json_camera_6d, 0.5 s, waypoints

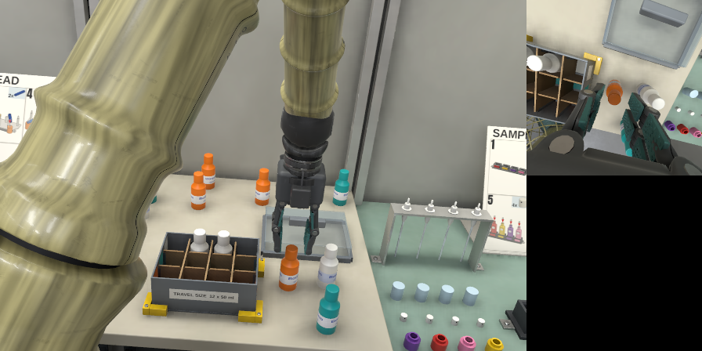R 55 114 904, -7 88 47, 100 8 0, 42. Camera 639, 7 -88 -47
{"arm": {"position": [0.055, 0.114, 0.904], "rotation": [0.039, -0.472, 0.881, 0.997, 0.080, -0.001], "gripper": 0.042}}

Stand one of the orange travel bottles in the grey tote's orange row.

{"arm": {"position": [0.054, 0.134, 0.919], "rotation": [0.028, -0.471, 0.882, 0.997, 0.076, 0.008], "gripper": 0.042}}
